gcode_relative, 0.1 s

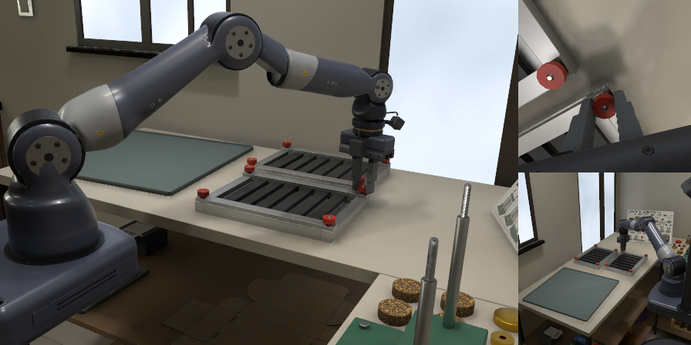R 588 -377 48, -1 0 -100, -25 -97 0, 24. Base. Camera -517 -711 445, 84 45 -31, 48 -88 1

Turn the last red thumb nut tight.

G91 G1 X0.0 Y0.1 Z0.0 A-0.5 B-0.2 C-11.4 S17.4
